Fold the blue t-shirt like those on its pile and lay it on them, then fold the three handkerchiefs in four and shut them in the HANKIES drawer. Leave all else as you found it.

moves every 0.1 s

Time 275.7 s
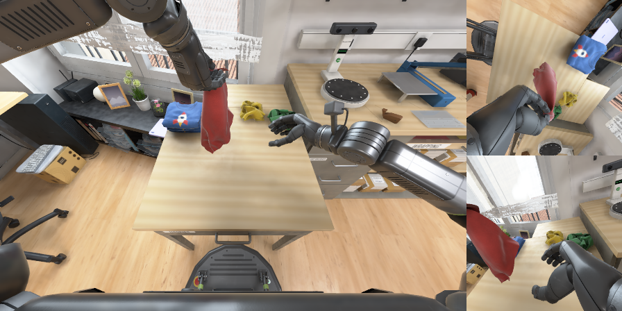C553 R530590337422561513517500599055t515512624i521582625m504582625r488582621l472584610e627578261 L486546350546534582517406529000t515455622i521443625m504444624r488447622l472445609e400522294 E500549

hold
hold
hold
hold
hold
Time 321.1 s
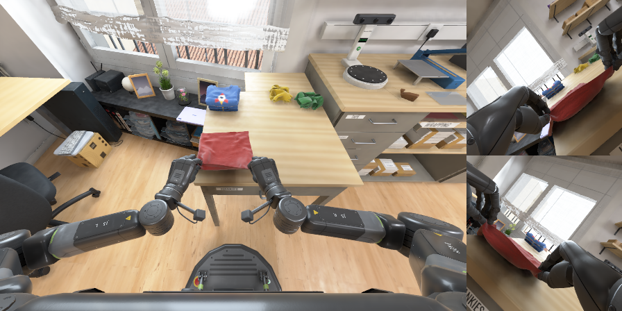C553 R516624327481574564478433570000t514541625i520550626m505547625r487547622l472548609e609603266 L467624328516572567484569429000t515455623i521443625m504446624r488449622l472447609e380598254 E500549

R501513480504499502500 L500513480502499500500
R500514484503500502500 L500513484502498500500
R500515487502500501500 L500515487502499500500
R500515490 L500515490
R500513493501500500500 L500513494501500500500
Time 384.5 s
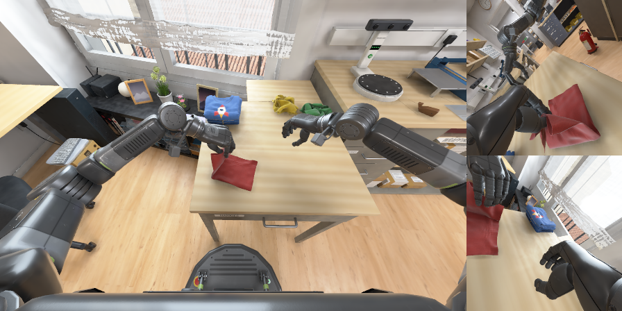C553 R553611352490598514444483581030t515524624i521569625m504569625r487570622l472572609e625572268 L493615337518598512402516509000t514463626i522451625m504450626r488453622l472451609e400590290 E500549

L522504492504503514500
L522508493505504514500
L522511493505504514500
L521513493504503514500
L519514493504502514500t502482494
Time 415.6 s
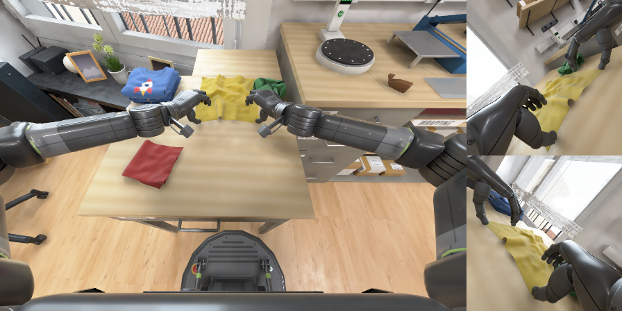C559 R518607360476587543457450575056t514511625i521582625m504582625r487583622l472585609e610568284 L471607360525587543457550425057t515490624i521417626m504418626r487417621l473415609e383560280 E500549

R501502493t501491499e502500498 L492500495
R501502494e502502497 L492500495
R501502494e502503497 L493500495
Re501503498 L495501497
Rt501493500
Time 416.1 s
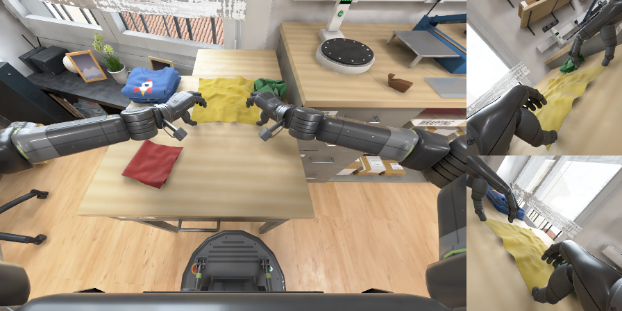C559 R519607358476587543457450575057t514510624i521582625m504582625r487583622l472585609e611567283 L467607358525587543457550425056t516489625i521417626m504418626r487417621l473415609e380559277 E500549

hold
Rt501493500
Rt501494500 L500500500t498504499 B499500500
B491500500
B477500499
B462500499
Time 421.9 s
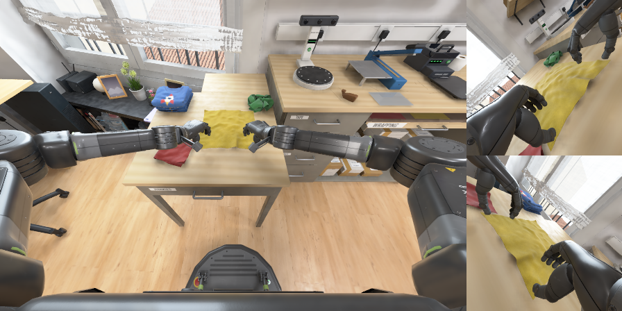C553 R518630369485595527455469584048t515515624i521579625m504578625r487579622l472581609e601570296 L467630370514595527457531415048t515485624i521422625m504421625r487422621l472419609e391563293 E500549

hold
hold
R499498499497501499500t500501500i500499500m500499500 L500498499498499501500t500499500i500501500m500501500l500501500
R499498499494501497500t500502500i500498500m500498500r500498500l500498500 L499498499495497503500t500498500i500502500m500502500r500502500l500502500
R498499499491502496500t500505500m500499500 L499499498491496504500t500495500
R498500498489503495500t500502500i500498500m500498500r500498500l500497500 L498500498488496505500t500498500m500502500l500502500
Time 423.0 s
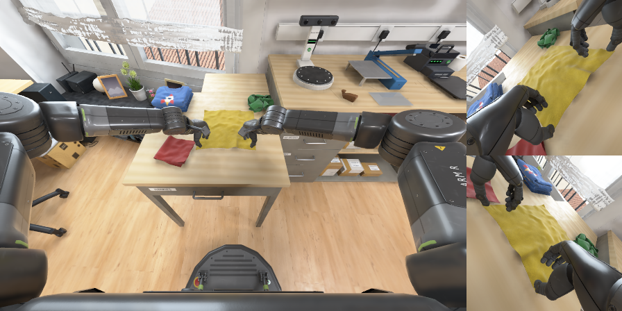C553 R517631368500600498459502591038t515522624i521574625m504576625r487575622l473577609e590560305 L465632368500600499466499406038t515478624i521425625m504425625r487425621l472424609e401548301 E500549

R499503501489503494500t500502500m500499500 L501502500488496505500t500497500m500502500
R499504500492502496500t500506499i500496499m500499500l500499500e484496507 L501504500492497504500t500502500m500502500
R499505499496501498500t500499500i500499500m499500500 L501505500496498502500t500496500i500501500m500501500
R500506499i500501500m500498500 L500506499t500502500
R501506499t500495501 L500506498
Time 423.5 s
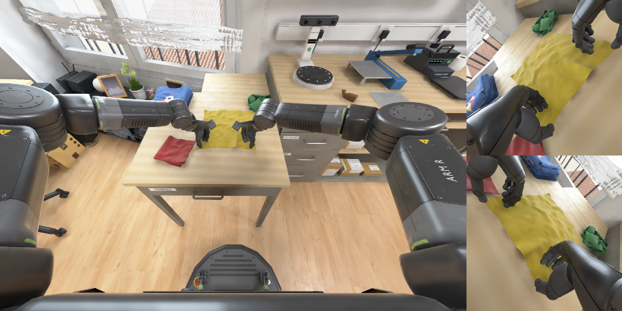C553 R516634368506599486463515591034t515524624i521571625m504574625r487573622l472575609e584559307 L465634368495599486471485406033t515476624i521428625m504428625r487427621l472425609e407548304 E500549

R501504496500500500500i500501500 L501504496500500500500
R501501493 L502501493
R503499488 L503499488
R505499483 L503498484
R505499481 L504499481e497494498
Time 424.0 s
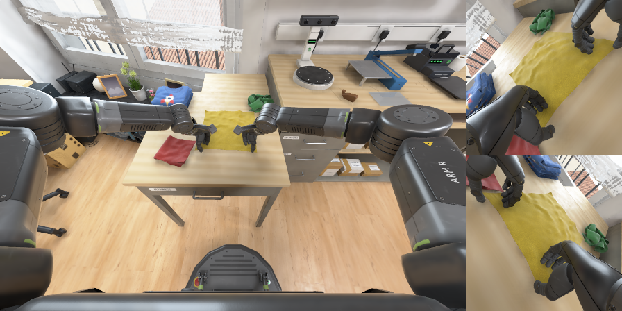C553 R517635364506599486463515592036t515521624i521572625m504572625r487573622l472575609e587559306 L466636364495599486471485406036t515479624i521428625m504428625r487427621l472425609e406548304 E500549

R505499480 L506499480
R507499481 L508499481
R509500481 L508499481
R510499481 L510499481
R512499480 L512499481
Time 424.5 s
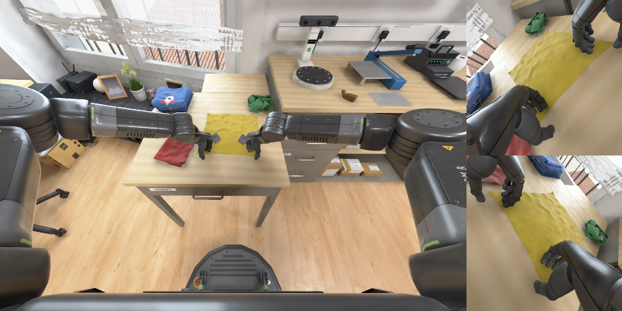C553 R521636354506599486463515592036t515521624i521572625m504572625r487573622l472575609e594559303 L470636354495599486471485406036t515479624i521428625m504428625r487427621l472425609e404547303 E500549

R515499480e516495491 L515499480
R516499480 L517499480
R517499480 L517499480
R517499479 L517499479
R517499479 L518499479e510500505
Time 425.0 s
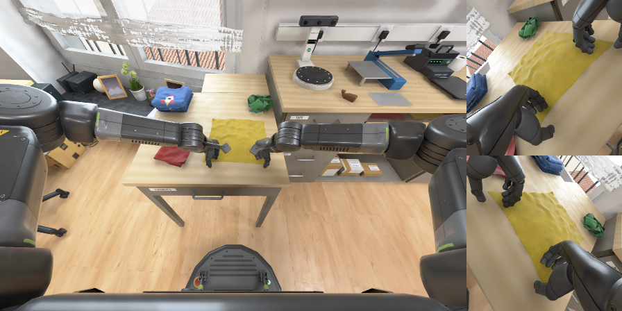C553 R530636344506599486463515592036t515521624i521572625m504572625r487573622l472575609e604557297 L479636344495599486471485406036t515479624i521428625m504428625r487427621l472425609e407548304 E500549

R517499479 L518500479e510500505
R518499479 L517499479e511501505
R517499479 L516499479
R515500480 L515499479
R513500480 L514500480
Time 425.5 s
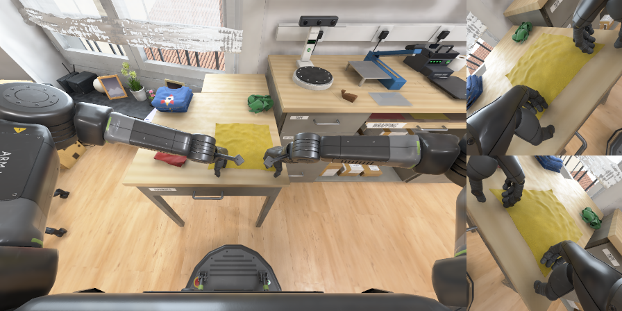C553 R539636333506599486463515592036t515521624i521572625m504572625r487573622l472575609e614557288 L487636333495599486471485406036t515479624i521428625m504428625r487427621l472425609e412549307 E500549

R512499480 L513499480
R512499479 L512499480
R511500479 L511500480e511501504
R510500480 L511500480
R509499484 L508499483
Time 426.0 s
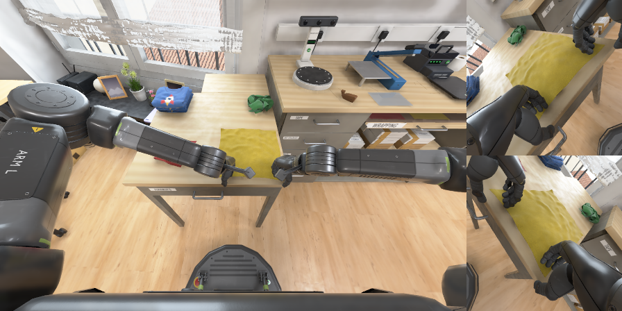C553 R545636323506599486463515592036t515521624i521572625m504572625r487573622l472575609e621558280 L494636324495599486471485406036t515479624i521428625m504428625r487427621l472425609e417550309 E500549

R506499488 L506499488
R502499493i500500501 L503499493
R500499497
hold
hold
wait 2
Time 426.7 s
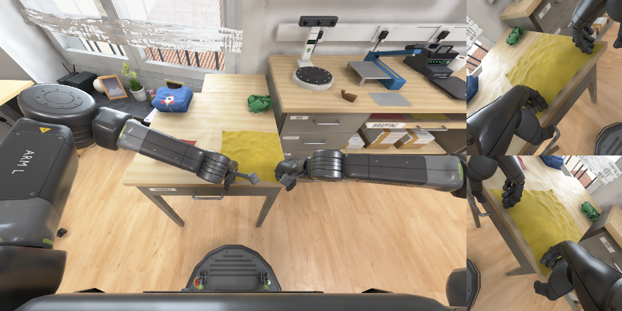C553 R547636320506599486463515592036t515521624i521572626m504572625r487573622l472575609e623558277 L496636320495599486471485406036t515479624i521428625m504428625r487427621l472425609e419551310 E500549

hold
L498500499
Ri500500499 Li501499501
hold
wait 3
R499495500502500501500t500499500i500502500m500502500r500502500l500501500 L496496500501500500500t500501500i500497500m500498500r500499500l500499500
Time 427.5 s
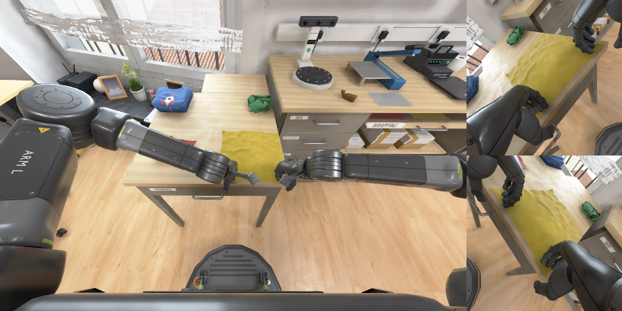C553 R547636320506599486463515592036t515521624i521572625m504572625r487573622l472575609e623558277 L496636320495599486471485406036t515479624i521428626m504428625r487427621l472425609e418551310 E500549

R499492500503500501500t500497500i500504500m500503500r500503500l500503500 L493493500503500499500t500503500i500495500m500497500r500498500l500497500
R499492501504500502500 L492492501505500498500
R498494503505500502500t500497500m500503500r500503500l500503500 L492494502505500498500m500498500r500498500
R497497506505500502500e500499500 L491497508505500499500t500502500m500498500r500498500l500498500
R496499509505500502500t500498500i500502500m500502500r500503500l500503500 L490499511505499499500t500503500i500499499m500497500r500497500l500497500
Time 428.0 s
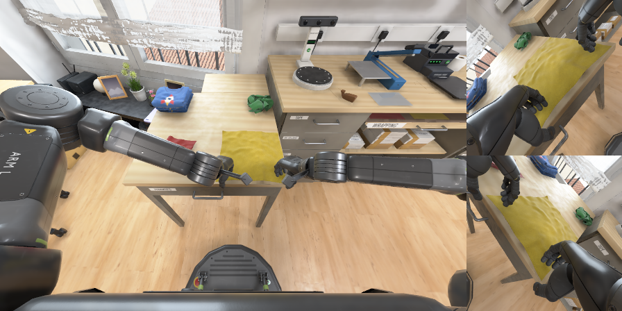C553 R546633323502600494462507592044t515518624i521576625m504577625r487577622l472579609e624557275 L492633323497600494471494405043t515482624i521423626m504424625r487424621l472421609e414550308 E500549

R495500510506500502500t500498500 L491501512506499498500i500499500m500498500
R495502508505500502500m500501500 L493502510506499498500
R497504505504500501500 L496504505e498504499
R499506501t500499500m500501500 L498506501502499499500i500499500m500499500r500499500e500504500
R500507499502500501500 L499508499502500499500e501506500
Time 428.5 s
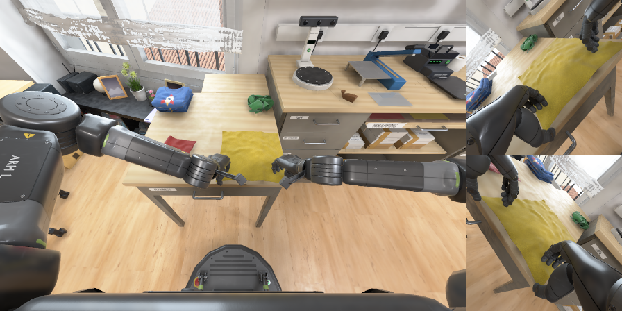C553 R545636326500600501462499593047t515516624i521578625m504578625r487579622l472581609e623560276 L489636327500600501472501404047t515484624i522422626m504422625r487422621l472419609e411553307 E500549

R500507498502500501500 L499507498
R501505497503500501500 L500505497503500499500
R502503496504500502500 L500504496505500499500
R503503495505500502500i500501501 L502504494506500499500
R504504494506500502500m500500501 L503504492505499498500
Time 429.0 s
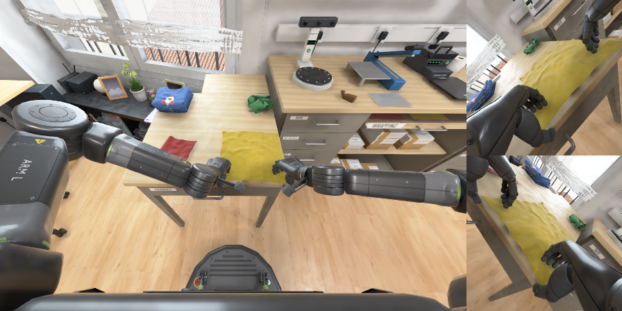C553 R545638326497600509462491592049t515515624i521579625m504579625r487579622l472581609e625563273 L490638327502600510472510404048t515484624i521421625m504421625r487421621l472419609e411557307 E500549

R506504492505500502500 L505504490505499498500i499501500
R508504491505501502500 L506504488505500499500
R509504490505501502500i500498500 L507504487505500499500m500501501
R509503488505500502500m499498500 L508503486505500498500
R510503488505500502500 L509503485505500498500i501502500m500502501e513513503
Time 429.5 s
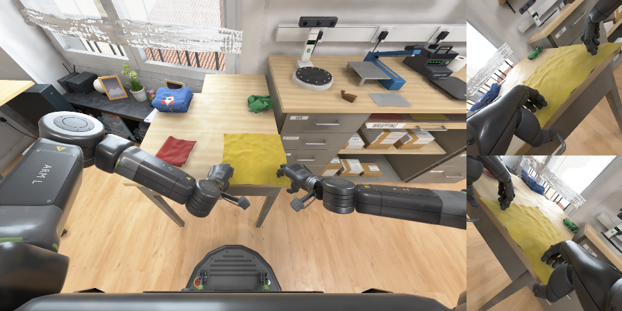C553 R549639322492598520463479590049t515515624i521579626m504580625r487579622l472581609e629565264 L494639321505598520474521406049t515484624i520422625m504420626r487421621l472419609e414564308 E500549

R509502488504500502500i500498499m500497500 L509503485505499498500i501501500e515512504
R506501492m500497500 L506502490i501500500m501503500e511509502
Rm500497500 L502501495500500500500
R500501499500500500500i500501500m500497500 Lm501504499
hold
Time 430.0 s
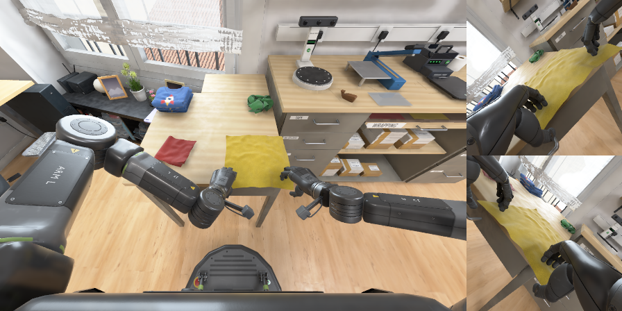C553 R551639319491597523463475589048t515515624i521577625m504579625r487579622l472581609e631565258 L496639318506597524475525407048t515484624i521422626m504421625r487421621l472419609e418567308 E500549

hold
hold
R500502497504501502500 L499502499504500499500
R500503495509501504500 L498503498509500498500
R500504494511500505500 L498504496512500497500m499501500
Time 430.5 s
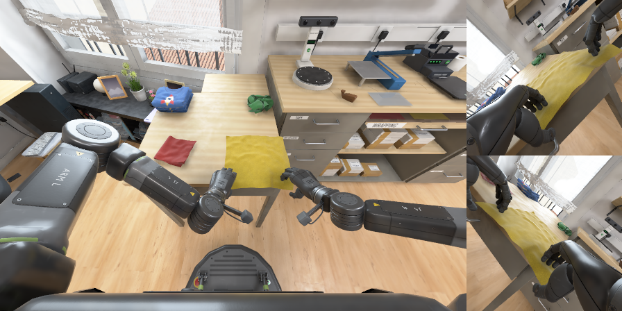C553 R551639318487594531464466587048t515515624i521578625m504578625r487579622l472581609e632567256 L496640318508594532475533409047t515484624i521422626m505423625r487421621l472419609e419569308 E500549

R500503495512500505500 L498503496512500496500e500522494
R500503497512500505500 L498503497512500496500e496526491
R500502498512500505500 L498502498512500497500m500500501e493527489
R500502498512500505500m501500500 L498501498512500497500m500499500e493527487
R500501498512500505500m500499500r500498500l500498500 L498500499512500496500i500501500m501500500r500502500l500502500e492526486
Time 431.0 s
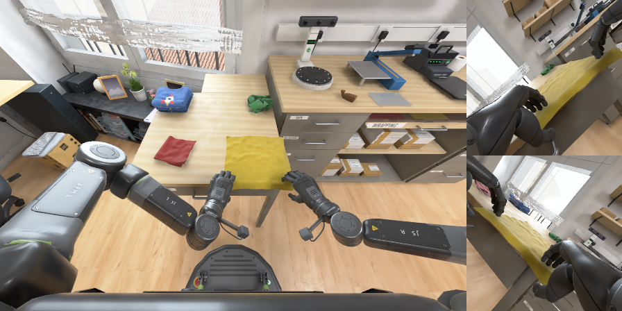C553 R551641318479583551468445577047t515515624i521578625m504577625r487579622l472581609e632572252 L496641318514584552478554419047t515484624i521422626m504423625r487421621l472419609e417582303 E500549

R500501499512501504500t501505500i500498500m500498500r500493500l500493500 L498501500512500496500t500495500i500503500m500501500r500507500l500507500e492525486
R500500502511501504500t500502500r500498500l500497500 L498501502512500497500t500498500m500502500r500502500l500502500e493523485
R500500504510501504500t500504500r500499500 L497501504512499497500t500497500m500501500r500505500l500505500e493520485
R500500506510502504500t500509499i500495500m500497499r501500500l501500500 L497501505512499497500t501491499i499505499m500503499r500501500l501500500e493519485
R500501505510502504500t500499500i500500501m500499500 L497501505512499496500t500500501i500501500m500501500r500501500e494519485
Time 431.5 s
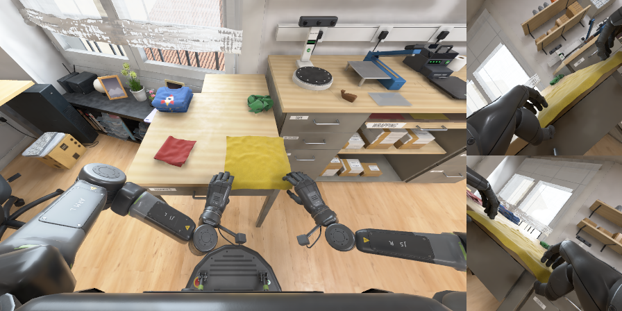C553 R552641320475570567475429566037t515522624i521574625m504573625r488575622l472577609e630577252 L495641320517570569482571432037t515478624i521427625m504425625r487427621l472425609e413594296 E500549

R501501504510502504500t500505500i500497500m500497500r500494500l500494500 L497501504511499497500t500495500i500504500m500502500r500502500l500502500e494518485
R500499501507501502500t500500501r500497500l500498500 L498499502507500498500t499501501i500501501l500502500e494513487
R500497500504500501500t500502500m500499500r500495500l500495500 L498497500504500499500t500498500i500501500r500504500l500505500
R500495499t501508498i500494499m500498499r500496500l500496500 L498495499502500499500t500492498i500504499m500503499r500504500l500504500
R500494499501500500500t500504500i500496500m500495500r500495500 L498495499501500499500t500495500i500506500m500504500l500504500
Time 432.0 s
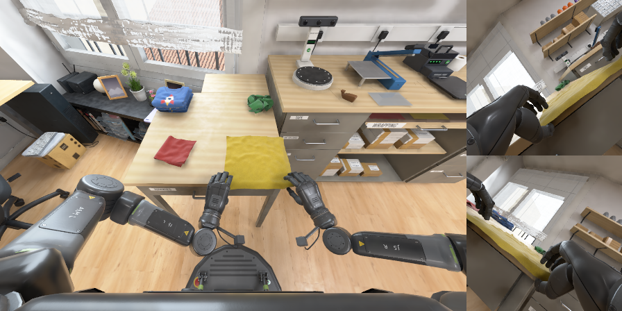C553 R552639321473563573478422559029t516526624i521570625m504571625r488568622l472570609e629580253 L494639321519563576484578439030t515474624i521430625m504428625r487431621l472429609e411599291 E500549

R500493499501500501500t500503500i500496500r500497500l500497500 L499494499501500499500i500505500m500504500r500503500l500503500e496503496
R500494499t499501501i500497501r500496500l500496500 L499495499502500500500t500499501i500504500m500504501r500504500l500504500e496505494
R500495499501500500500t500503500i500496500m500496500l500497500 L499496499t500497500i500504500m500504500
R500496500t500504500i500496500m500495500r500496500l500496500 L499496499t500496500i500505500m500504500r500504500l500505500
R500497500t500504500i500495500m500495500 L499497499t500496500m500505500r500504500l500503500
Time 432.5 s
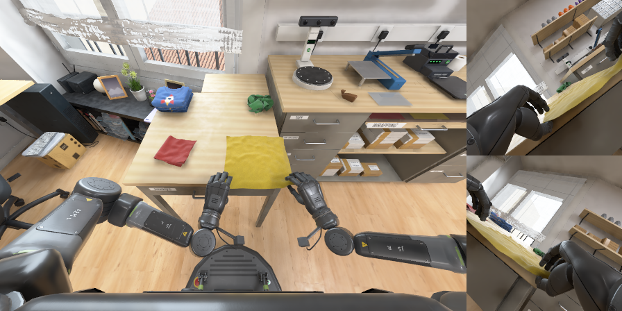C553 R553637320473562574479421558019t515530624i521565625m504563625r488563622l472565609e630579252 L494637320519561577484579441019t515470624i521437625m504434625r487436621l472435609e409600289 E500549

R500497500t500504499i500498500m500499500r500496500l500496500 L498497500t500496500i500505500m500505500r500504500l500505500
R500497499t501510497i500494499m500498499r500496500l500496500 L498497500t500496500m500505500r500504500l500503500
Rt501518494i500491497m500496498r500496500l500496500 Lt500496500i500505500m500505500r500504500l500504500
Rt501511497i500494498m500497499 L499499499t500501500i500503500m500505500r500504500
R499499500t499502500i499500500m500499500 L499500499t500497499m500501500r500505500l500505500
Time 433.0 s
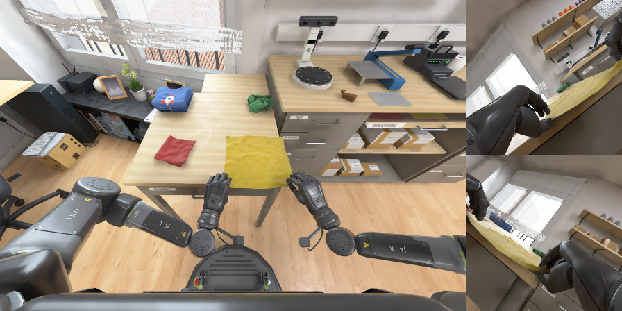C553 R553636320473562574479421558001t516543621i521557624m504559624r488558622l472560609e630578251 L494636320519561577484579441009t515466625i521443626m504442625r487442621l472440609e409600289 E500549

R500499499t500498501i500501500r500499500l500498500 L499500498t500491497i500504498m500501499r500505500l500505500
R500499498i500500501r500498500 Lt500490497i500505498m500501499
Rt500501500i500499500m500499500 Lt500501501i500502500m500502500r500501500
Lt500501502i500502501m500503501r500505500l500506500
Ri500498500r500499500l500499500 Lm500503501
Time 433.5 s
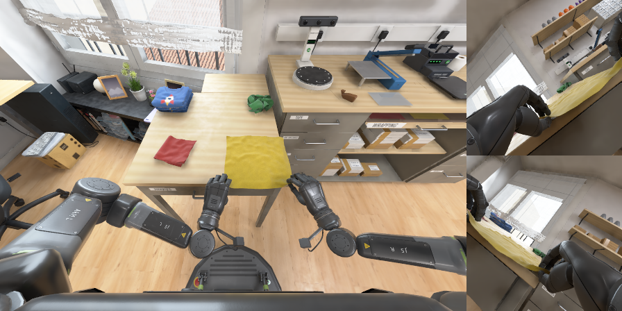C553 R553636319472562574479421558002t516541622i521557624m504559624r488556622l472558609e630578251 L494636320519561577484579441002t515462624i521447625m504444625r487448622l472447610e409600289 E500549

R499499500t500501500m500499500 L499499500t500496500i500504500m500504500r500505500l501505500
Lt500495500i500505500m500505500r501504500
Rt500502500m500499500r500499500l501499500 Lt500494500i500505499m500505500
Ri500498499m500499500 Lt500493500i500506499m500505500
Rm500498500r500498500l500498500 Lt500492499m500505500
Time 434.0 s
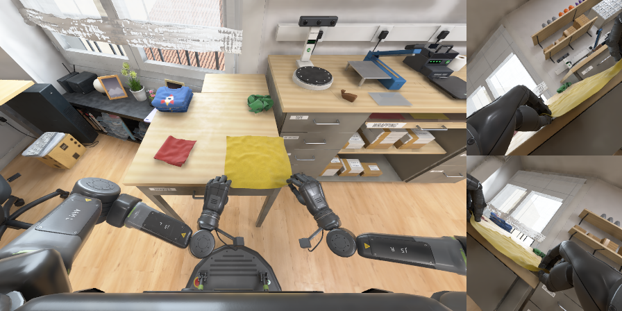C553 R553636319472562574479421558000t516542622i521556624m504558624r488555622l473557609e630578251 L494636319519561577484579441000t515460626i522448626m504450626r488453622l473451610e409600289 E500549

Lt501490497i499507498m500503499
Lt502480493i498512495m500507497
R499499501t500503499i500498500 Lt502481494i498510496
R498499501 L499500501t501484495m501505498
hold
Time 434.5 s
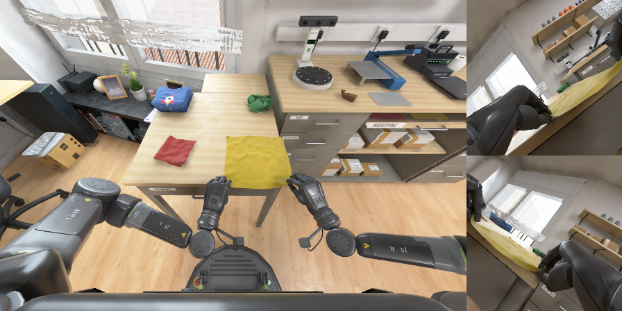C553 R553636320472562574479421558000t516542622i521556625m504557625r488553622l472555609e630578251 L494636320519561577484579441000t514459626i522448626m504452626r488453622l473451610e409600289 E500549

Ri500497499m500499500r500499500l501499500 Lt502484495
Lt502485495
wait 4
R500494502498500499500 L499495502498500500500
R500488505497500499500 L499489505496500500500
R500482507495500498500 L500482508495501501500
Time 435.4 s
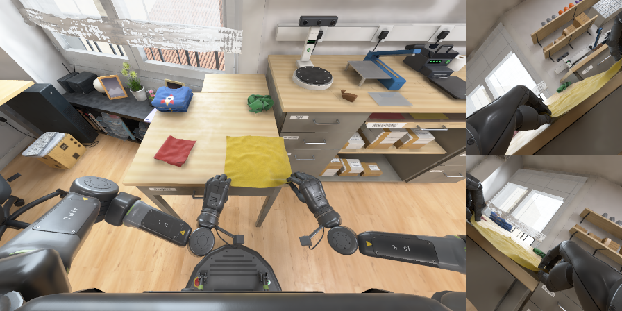C553 R553634321473563572478423559000t516542622i521556625m504557625r488553622l473554609e631576251 L494634321519563575484577439000t515459626i522448626m504452626r488453622l473451609e408599289 E500549

R500479509494500497500 L501479509494501502500
R500479511493500497500 L501479511493501502500t501484495e495481510
R499480512493500498500 L500480513492501502500e496479511
R499481514492501497500 L500482515492501502500e495479510
R500483516491501497500 L500483516491501502500t502483495e496480509
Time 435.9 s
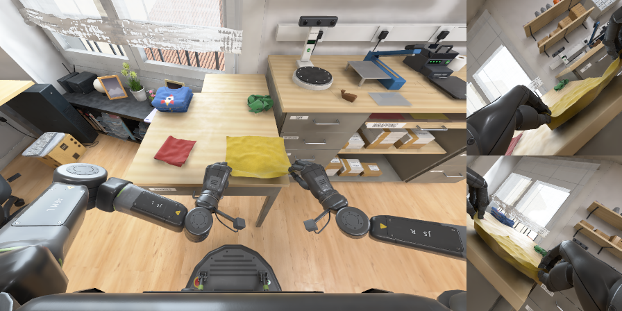C553 R553625326477573564475432569000t516542622i521556625m504556625r488553622l473554609e633568249 L494625326517573566480568430000t515458626i522448626m504451626r488453622l473451609e405589294 E500549

R500484518491500497500 L500483518491500502500t502483494e496479509
R499484519491500497500 L500484519491500503500i498512495m500505497e497478509
R499485521491501496500 L500485522491501503500t502482494e497477509
R499487522491501496500t500505498i499496499m500498499 L499487523490501503500t502481493i499513495m500506497e497477508
R499490522490501497500t500503499i499497499m500499499 L499489523490500502500t503480493i499514495e498478507
